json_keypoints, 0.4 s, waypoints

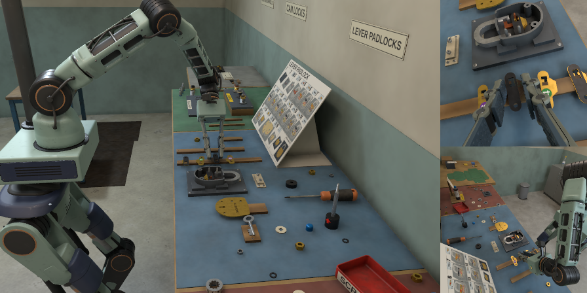R 484 75 38, 1 -71 -70, -100 -2 0, 26. Base. Camera 362 -1042 590, 11 90 -43, 99 -12 1
{"arm": {"points": [482.7, 159.9, 123.0, 507.0, 75.2, 38.4, 461.4, 74.3, 38.6]}, "base": [0.0, 0.0, 0.000]}

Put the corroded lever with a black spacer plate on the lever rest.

{"arm": {"points": [483.0, 158.7, 115.4, 505.7, 74.4, 30.5, 463.9, 73.5, 30.5]}, "base": [0.0, -0.2, 0.000]}
